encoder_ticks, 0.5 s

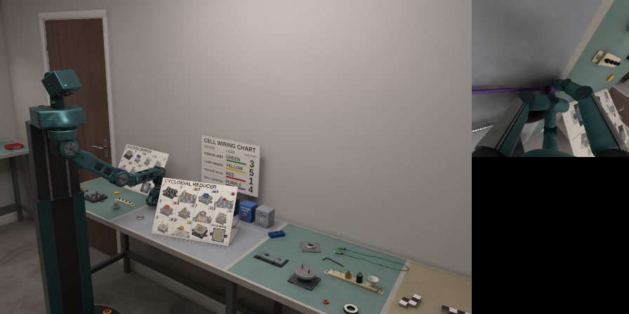R joints -98 45 45 -4 -91 -86, -73 518 873, -59 -4 -81, -81 -5 59, 16, tips 0 22 125, 12 7 155, -12 7 155. Torso joints 715. Base. Camera 1853 -535 1805, -71 64 -28, 66 75 3
933,2562,2564,2005,1015,1073,16,0,22,125,12,7,155,-12,7,155,715,0,0,2048

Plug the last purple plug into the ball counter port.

933,2555,2608,2003,976,1071,1,0,22,124,-7,-4,144,7,-4,144,715,0,0,2048
